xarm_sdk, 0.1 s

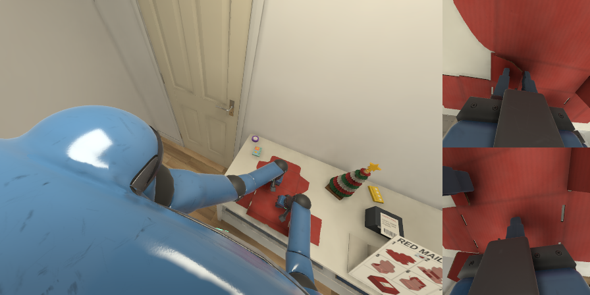R 484 -75 17, 10 23 -97, 16 -96 -21, 0. L 561 26 32, 0 0 -100, 14 -99 0, 30. Base. Camera 85 44 912, 48 36 -80, 60 -80 0
right.set_servo_cartesian([483.9, -75.3, 16.5, -167.8, -7.9, 8.0])
right.set_gripper_position(0)
left.set_servo_cartesian([560.6, 25.9, 31.6, 179.8, -0.1, 8.2])
left.set_gripper_position(271)
base.move(0.0, 0.0, 0.0)

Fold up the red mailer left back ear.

right.set_servo_cartesian([483.4, -76.1, 4.5, -168.0, -7.9, 8.0])
left.set_servo_cartesian([562.3, 47.0, 43.3, 179.8, 0.1, 8.2])
base.move(0.0, 0.1, 0.0)
